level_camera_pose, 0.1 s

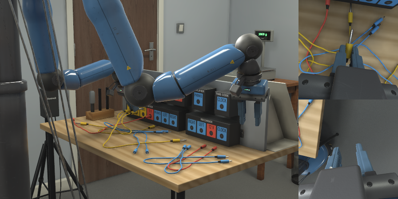R 298 288 1192, 12 97 23, 89 0 -45, 34. L -68 387 1828, 34 91 24, 58 0 -81, 14. Base. Camera 500, 0 19 98, 100 0 0
R575572548512597523589500455034 L483597707534591524558500419014 B500500500

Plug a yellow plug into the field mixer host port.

L476597717532591526563500422000
